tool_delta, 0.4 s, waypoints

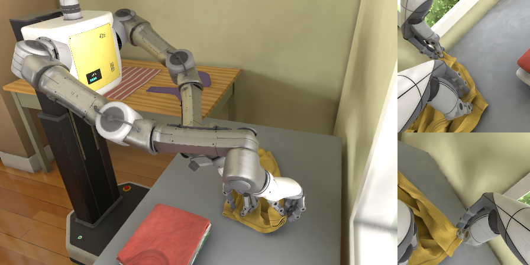R 198 623 583, 14 99 3, 96 -14 25, 0, tips 18 46 133, 25 59 135, 6 59 135, -11 54 131. L 82 681 659, 0 100 0, -79 0 61, 20, tips 16 -33 134, 25 -69 135, 6 -69 135, -11 -70 131. Base. Camera 700, -3 53 85, 100 5 0

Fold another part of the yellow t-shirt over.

R500500500t501511496i498492497m500497498r500500500 L500500500500500500480t502484496i499508498m500505499r500506500
